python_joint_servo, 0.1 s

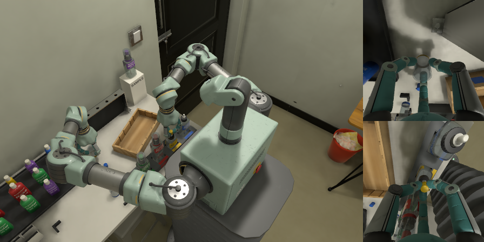R joints 90 22 -86 130 -126 117 74, 336 -64 1024, -1 -4 -100, -100 9 0, 10, tips 0 -11 146, 13 8 146, -11 6 145. L joints 93 27 -109 74 -108 87 -38, 592 191 932, 0 1 -100, 53 -85 -1, 29, tips 0 21 146, 21 -12 146, -20 -11 146. Torso joints 417. Base. Camera -177 450 1958, 42 -49 -77, -77 -64 -2
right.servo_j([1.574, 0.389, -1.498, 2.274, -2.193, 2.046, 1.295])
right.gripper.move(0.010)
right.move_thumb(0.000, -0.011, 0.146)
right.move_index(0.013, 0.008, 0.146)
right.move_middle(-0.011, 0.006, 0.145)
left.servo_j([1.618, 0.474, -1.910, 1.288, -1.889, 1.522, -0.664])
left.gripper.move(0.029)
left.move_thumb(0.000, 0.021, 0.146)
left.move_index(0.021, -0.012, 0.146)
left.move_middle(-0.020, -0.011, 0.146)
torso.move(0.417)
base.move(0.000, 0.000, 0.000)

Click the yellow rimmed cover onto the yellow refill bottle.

right.servo_j([1.552, 0.390, -1.518, 2.275, -2.215, 2.031, 1.299])
right.gripper.move(0.025)
right.move_thumb(0.000, 0.015, 0.128)
right.move_index(-0.021, -0.013, 0.117)
right.move_middle(0.020, -0.011, 0.120)
left.servo_j([1.617, 0.472, -1.910, 1.283, -1.887, 1.523, -0.667])
left.gripper.move(0.015)
left.move_thumb(0.000, 0.014, 0.143)
left.move_index(0.010, -0.006, 0.141)
left.move_middle(-0.010, -0.006, 0.142)
